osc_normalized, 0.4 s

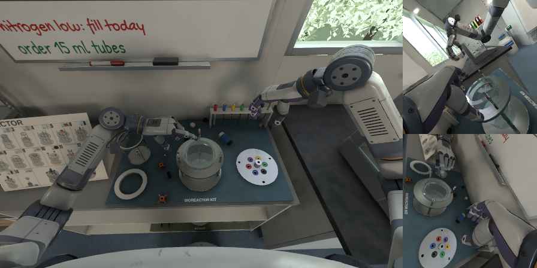R 478 -203 1094, 0 -1 -100, 63 78 0, 45, tips 15 17 124, 21 77 125, 4 77 125, -12 77 122, -27 79 109. L 447 69 1003, -1 -55 -83, -2 83 -55, 71, tips 15 12 123, 15 -105 123, 6 -44 75, -10 -40 66, -22 -39 60. Base. Head 0 50. Camera 127 0 1439, 64 0 -77, 0 -100 0

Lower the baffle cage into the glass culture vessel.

[0.000, 0.000, 0.000, 0.000, 0.000, 0.000, 0.07, 0.000, 0.000, 0.000, 0.000, 0.000, 0.000, 0.000, 0.000, 0.000, 0.000, 0.000, 0.000, 0.000, 0.000, 0.000, 0.047, 0.123, 0.053, 0.083, -0.042, 0.014, 0.04, 0.000, -0.113, 0.013, 0.001, 0.120, 0.014, 0.000, 0.000, 0.000, 0.000, 0.000, 0.000, 0.000, 0.000, 0.000, 0.000, 0.000, 0.000, 0.000, 0.000]
